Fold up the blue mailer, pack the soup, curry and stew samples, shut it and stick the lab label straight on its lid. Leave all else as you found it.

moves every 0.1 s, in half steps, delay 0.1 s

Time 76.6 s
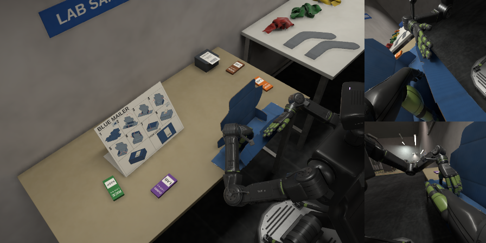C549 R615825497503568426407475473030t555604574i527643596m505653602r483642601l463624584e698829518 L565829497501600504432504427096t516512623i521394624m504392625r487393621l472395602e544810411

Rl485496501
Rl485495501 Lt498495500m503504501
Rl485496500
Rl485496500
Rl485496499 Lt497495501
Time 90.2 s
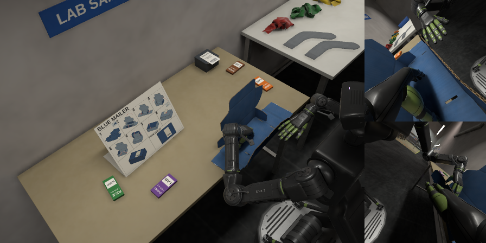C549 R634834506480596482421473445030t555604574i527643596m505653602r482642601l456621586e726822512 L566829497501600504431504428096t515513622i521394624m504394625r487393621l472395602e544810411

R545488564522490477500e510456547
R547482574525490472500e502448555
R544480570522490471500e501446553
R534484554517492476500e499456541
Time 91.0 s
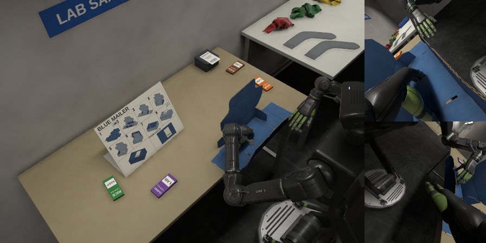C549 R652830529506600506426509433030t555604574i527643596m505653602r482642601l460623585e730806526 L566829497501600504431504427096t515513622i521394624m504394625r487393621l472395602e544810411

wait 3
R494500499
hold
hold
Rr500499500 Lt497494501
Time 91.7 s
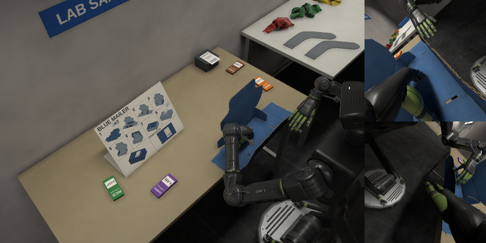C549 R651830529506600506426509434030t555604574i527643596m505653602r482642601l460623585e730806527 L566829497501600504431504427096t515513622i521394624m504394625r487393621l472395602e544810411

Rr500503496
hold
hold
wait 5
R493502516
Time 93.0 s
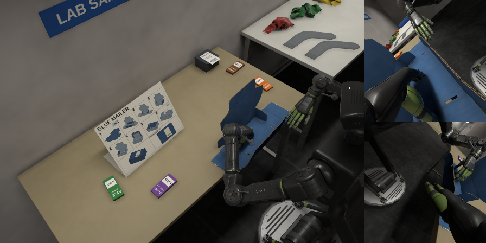C549 R649830537509599507426511433030t555604574i527643596m505653602r483642601l460623585e723806531 L566829497501600504431504427096t515513622i521394624m504394625r487393621l472395602e544810411

R445480540505500487500e429482548
R437476522505500485500r498503495e427466551
R432474507507500484500r498504494e421466544
R432472490506500482500r497504494e420466538
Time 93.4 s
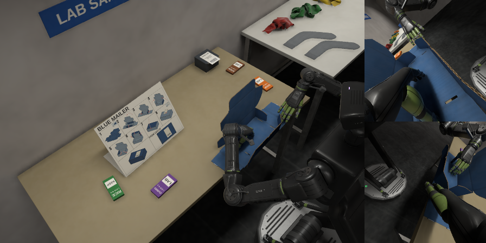C549 R637826544520597511429522434030t555604574i527643596m505653602r484642602l460623585e706800542 L566829497501600504431504427096t515513622i521394624m504394625r487393621l472395602e544810411

R436472477506500480500r497504493e419464532
R439476464508498478500r500500499e418462526
R445482455508498478500m499502498r501499500e420460519
R459490454506498480500i500500501m499502498r501499500e437466512
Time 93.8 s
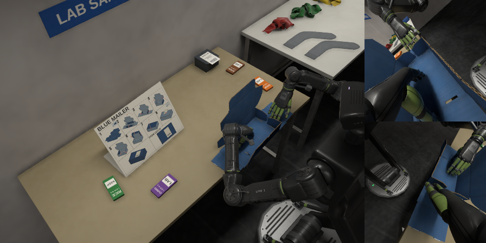C549 R625820538536592517434537434029t555604574i526642598m505653603r482642602l460623585e688792548 L565829497501600504431504427096t515513622i521394624m504394625r487393621l472395602e544810411

R470494457503498485500r500504495e450472507
R484498473500498492500i501501499e477480505
R494500489e495488503 Lt496494501
Ri502502498
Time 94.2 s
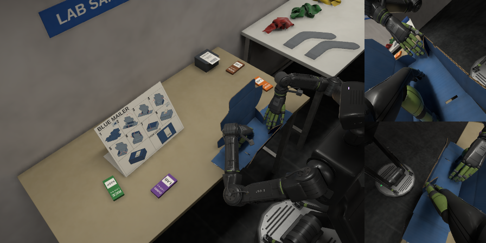C549 R620819531544588519439545435030t555604574i526642598m504654601r483641602l460623585e681787549 L565829497501600504431504427096t516513622i521394624m504394625r487393621l472395602e544810411

Ri502502497
R498498500500500500500
Ri501501498 Lm500505502
R498500500i501501498
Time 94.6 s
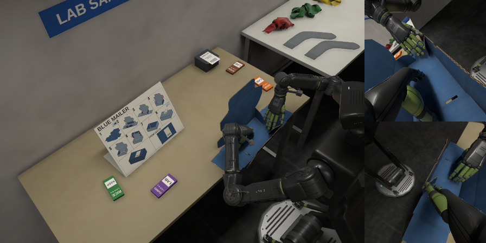C549 R620819531544588519439545435030t555604574i527643598m504654601r483642602l460623585e681787549 L565829497502600504431504427096t515513622i521394624m504394625r487393621l472395602e544810411

Ri501502497
Ri501503496 Lt496494501
R500498502
R505490503499500504500
R511478504499502513500i502503495e537480508
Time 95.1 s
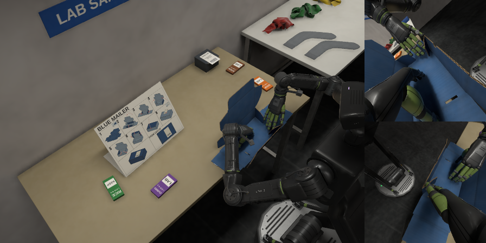C549 R620819531544588519439544435030t555604574i527643598m504654601r483642602l460623585e682786549 L565829497502600504431504427096t515513622i521394624m504394625r487393621l472395602e544810411

R528462504495504526500e576468510
R540452504493506534500i501502495 L499530496
R529468502495506526500i501503494
hold
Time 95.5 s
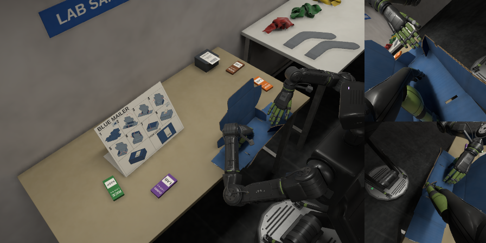C549 R625811531528595515430531436030t555604574i527643597m504654601r483642602l460623585e696782550 L565829497502600504431504427096t515513622i521394624m504393625r487393621l472395602e544810411

Ri500502497m501499500 Lt496494501
Rm501500500
Rm501500500
Ri500502498
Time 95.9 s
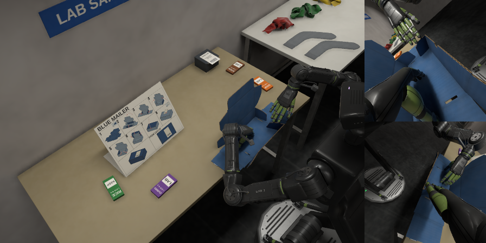C549 R626810531524596514428528437030t555604574i527643597m504654601r483642602l460623585e699781550 L566829497502600504431504427096t515513622i521394624m504394625r487393621l472395602e544810411

R498500502m500499501
R500502502i500502497
hold
Ri499499501
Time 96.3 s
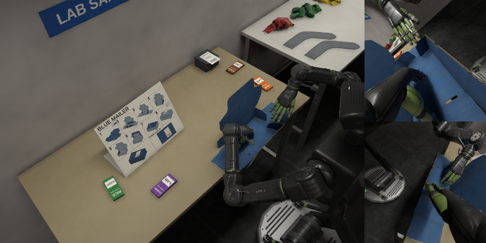C549 R626810531524596514428528437031t555604574i527645595m504654601r483642602l460623585e699782550 L566829497502600504431504427096t515513622i521394624m504394625r487393621l472395602e544810411

hold
Rm500499502
R500500502500500500500i500499501
R526496507495506513500m501498502 Lm500505501
R556496512488512529500m501497503
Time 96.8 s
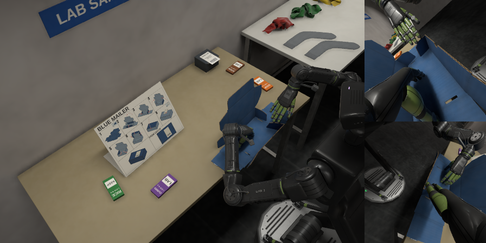C549 R627810531524596514428527437031t555604574i526644597m504654601r483642602l460623585e700781550 L566829497502600504431504427096t515513622i521394624m504394625r487393621l472395602e544810411

R575512525483516536500m500500499
R582536538480518533500
R580550540480516529500
R572558531482514529500 Lm501505502
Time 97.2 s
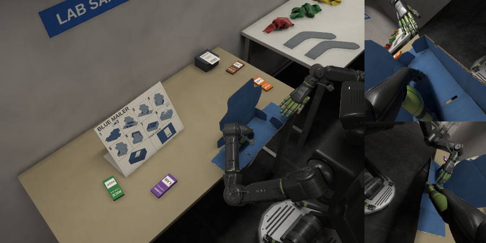C549 R644815537498600499416498445030t555604574i527643597m504653602r483642601l460623585e737771535 L566829497501600503431503427096t515513622i521394624m503394625r487393621l472395602e544810411

R555570507483510526500
R537582480485504526500 Lm501505503
R518582461487500523500
R504574450490498519500 L497530497
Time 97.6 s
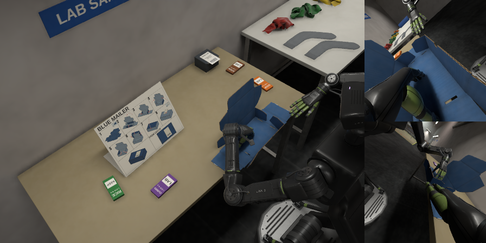C549 R654829536480597488416476452030t555604574i527643597m504653602r483642601l460623585e745761529 L566829497501600504431503427096t514513622i521394624m504394625r487393621l472395602e544810411

R480550435493498514500
R454526422495498507500 Lt497494501
R442510420497496505500 Lm501505502
R440502429 L497532497
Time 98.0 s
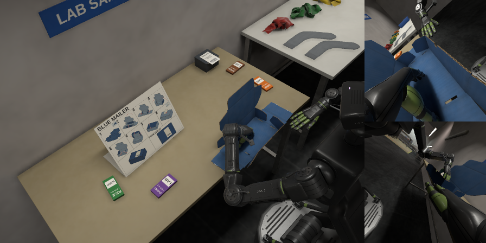C549 R650841522469594482419465453030t555604574i527643597m504653602r483642601l460623585e744766530 L566829497502600504431504427096t515513622i521394624m504394626r487393621l472395602e544810411

R450490460
R459480488
R472480504498500500500 Lt498495500
R485488505
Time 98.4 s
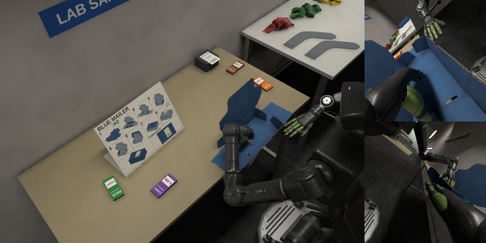C549 R639839512468593482420463452030t555604574i527643597m504653602r483642601l460623585e740773533 L566829497501600504431504427096t515513622i521394624m504394626r487393621l472395602e544810411

R498498502 Lm501505501
R511506502
R528512516500504502500
R540514534499510504500
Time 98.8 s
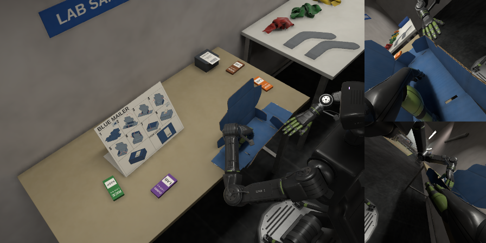C549 R640838513468593481420462453030t555604574i527643597m504653602r483642601l460623585e741771532 L565829497501600504431504427096t515513621i521394624m504393625r487393621l472395602e544810411

R537512539498512502500 Lt497494501m501506502
R530510536498510502500
R528508535498508502500
R526506535498508500500
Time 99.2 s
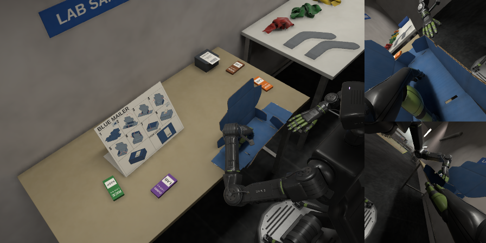C549 R649841521463591483418460460030t555604574i527643597m504653602r483642601l460623585e744764529 L565829497501600504431504427096t515513621i521394624m504393625r487393621l472395602e544810411

R525506531498508500500e514492487 Le505510493
R520506526500508500500r500499500e517504484 Le505510493
R518504525500506502500r500503496e515506484
R517506523498506500500e515508484 Le507512496
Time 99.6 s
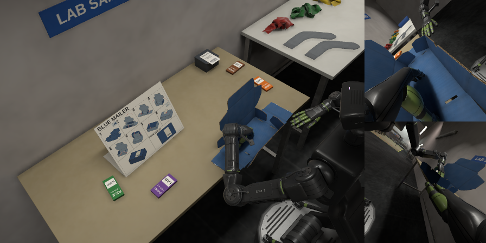C549 R654842527462591484416459465030t555604574i527643597m504653602r483640603l460623585e747763527 L565829497501600504431504427096t515513621i521394624m504393625r487393621l472395602e544810411

R514506517498506500500e512506489 Lm500506503
R504502511e507502494
R501502504e503502497
Re502500500 Lm501507502
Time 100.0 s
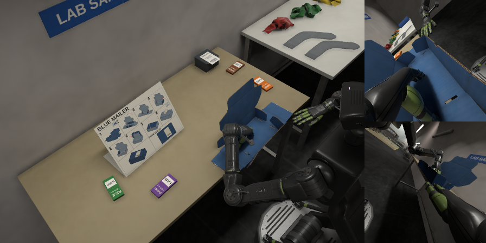C549 R657843530460590485415457468030t555604574i527643597m504653602r483642601l460623585e748764525 L565829497501600504431504427096t515513621i521394624m504393625r487393621l472395602e544810411

Lt498494501
hold
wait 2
R494498499
hold
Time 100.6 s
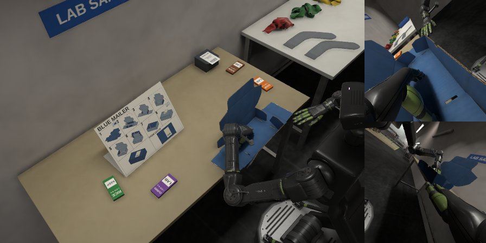C549 R657843530460591485415457468030t555604574i527643597m504653602r483642601l460623585e748764525 L565829497501600504431504427096t515513621i521394624m504393625r487393621l472395602e544810411

hold
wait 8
Rr500499500
Rr499503496
hold
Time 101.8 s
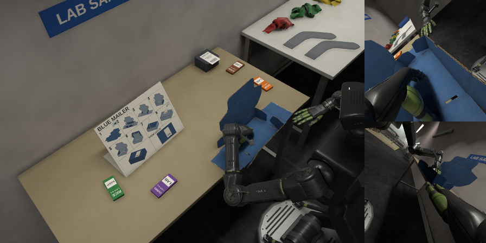C549 R657843530460591485415457468030t555604574i527643597m504653602r483640603l460623585e748764525 L565829497501600504431504427096t515513621i521394624m504393625r487393621l472395602e544810411

hold
hold
Rr500503496
hold
Lm500507501
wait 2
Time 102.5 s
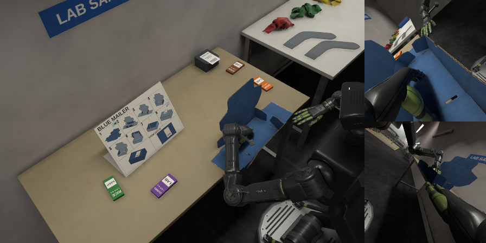C549 R657843530460591485415457468030t555604574i527643597m504653602r483642601l460623585e748764525 L566829497501600504431504427096t515513621i521394624m504393625r487393621l472395602e544810411

hold
hold
Lm501508502
Lm501508503
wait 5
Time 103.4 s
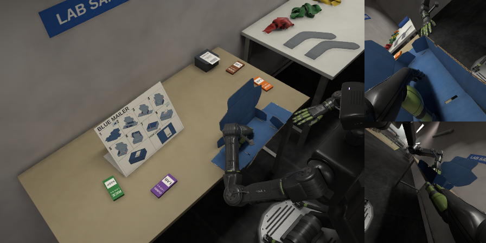C549 R657843530460591485415457468030t555604574i527643597m504653602r483642601l460623585e748764525 L565829497501600504431504427096t515513621i521394624m504393625r487393621l472395602e544810411

hold
hold
hold
Lt497494501
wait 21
L499532494496504499500
L501530494496506499500
L501532494496506499500
L501532494496508499500
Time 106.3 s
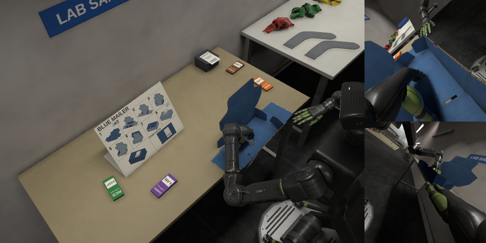C549 R657843530460591485415458468030t555604574i527643597m504653602r483642601l460623585e748764525 L566829497501600504430504428096t515513622i521394624m503394625r487393621l472395602e544810411

L503532493496508499500
L503530493496508499500m504508503
hold
hold
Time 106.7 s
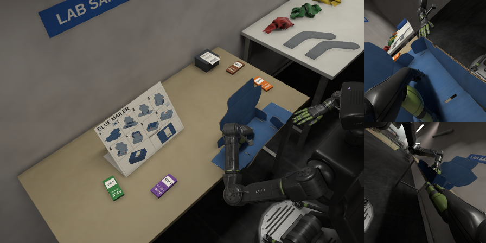C549 R657843530460591485415458468030t555604574i527643597m504653602r483642601l460623585e748764525 L566829497501600504428504430096t517513622i521394624m501394626r487393621l472395602e544810411

hold
Rr500499500 Lm506507502
Rr500503496
hold
Lm507507501
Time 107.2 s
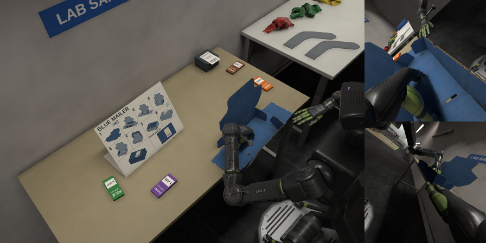C549 R657843530460591485415458468030t555604574i527643597m504653602r483641602l460623585e748764525 L566829497501600504429504430096t517513622i521394624m502394626r487393621l472395602e544810411

hold
Lm507507501
hold
hold
Lm504507502
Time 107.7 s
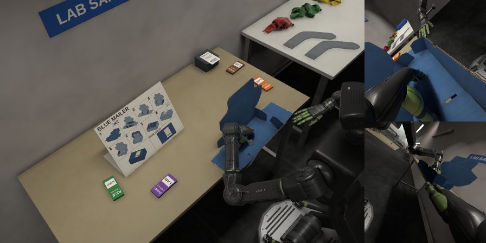C549 R657843530460591485415458468030t555604574i527643597m504653602r483642601l460623585e748764525 L566829497501600504428504430096t516513622i521394624m506394625r487393621l472395602e544810411

hold
Lt495494501
Lm503506502
Lm502506502
hold
hold
Lm502505502
Lm502505502
hold
Lm501505502
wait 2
Rr500499500
Rr499503496 Lm501504502
hold
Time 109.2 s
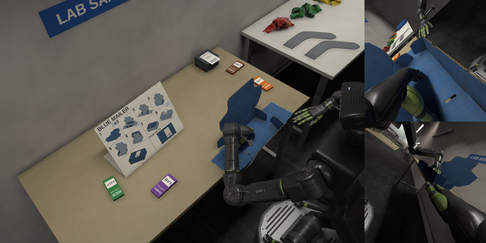C549 R657843530460591485415457468030t555604574i527643597m504653602r483640603l460623585e748764525 L566829497501600504428504431096t515513622i521394624m504394625r487393621l472395602e544810411

hold
hold
Rr500503496
hold
Lm502503502
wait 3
L501530494496506499500
L501528494496508499500
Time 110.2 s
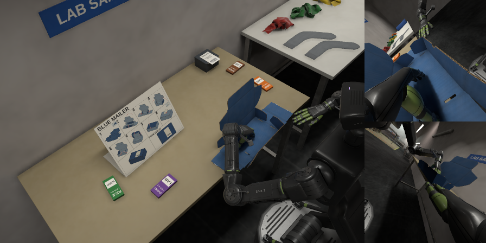C549 R657843530460591485415458468030t555604574i527643597m504653602r483642601l460623585e748764525 L566829497501600504428504431096t515513622i521394624m504394626r487393621l472395602e544810411

L503528493494510499500m502503501
L505528493496512499500m503503501
L504528491496512499500
L504526491496512499500
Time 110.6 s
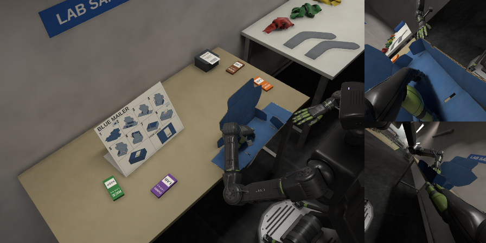C549 R657843530460591485415458468030t555604574i527643597m504653602r483642601l460623585e748764525 L566829496501600504425504434096t516512622i521394624m502394625r487393621l472395602e544810412

L503526493m505503501
hold
Lm505503501
Lm505503501
hold
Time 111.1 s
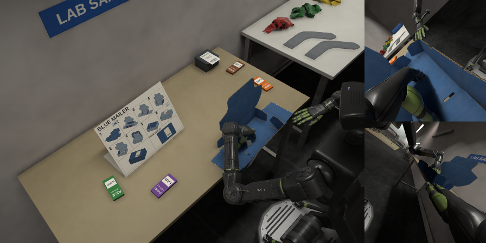C549 R657843530460591485415458468030t555604574i527643597m504653602r483642601l460623585e748764525 L567829496501600503423503436096t516512622i521394624m504393625r487393621l472395602e544809412

hold
Lm504504502
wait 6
R495498503502498500500
R491496508502496500500 Lm502505501
R486492513504494499500
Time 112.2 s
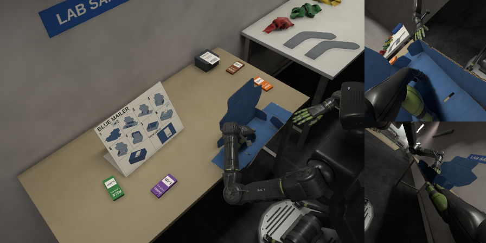C549 R657843530460591485416458467030t555604574i527643597m504653602r483642601l460623585e748764525 L567829496502600503423503436096t516512622i521394624m505393625r487393621l472395602e544810412

R479490517506490501500
R474486522506488501500 Lm502505502
R471482529508486498500
R466480532508484498500
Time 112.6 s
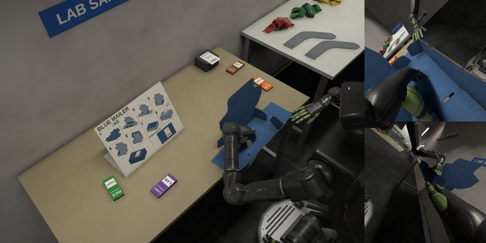C549 R652840535461591486419459458030t555604574i527643597m504653602r483642601l460623585e744767529 L567829496501600503423503437096t516512622i521394624m505393625r487393621l472395602e544809412

R461478535510486500500
R459474537510486500500
R455472540510486498500e467520526 Le507508496
R454470543512488497500e464528524
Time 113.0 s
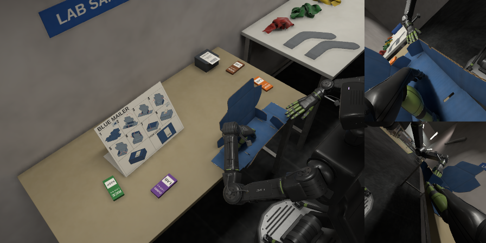C549 R645836542463592488424462448030t555604574i527643597m504653602r483642601l460623585e739769534 L567829496502600503423503437096t516512622i521394624m505393625r487393621l472395602e544809412

R456470544509492496500e466528522 Lm502505502
R455466549509498496500e463532520 Lm501505502
R458466550507500496500e466536515
R463468549505504497500e464538514
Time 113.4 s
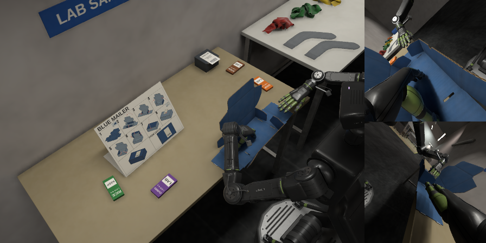C549 R635828554466594493426469440030t555604574i527643597m504653602r483642601l460623585e729778540 L567829496502600503423503437096t516512622i521394624m504393625r487393621l472395602e544809412

R470470549503508497500e469538509
R478474550502512498500e469540507
R484478548499516496500e474540502
R492482547495518495500e473540500 Lm501506502
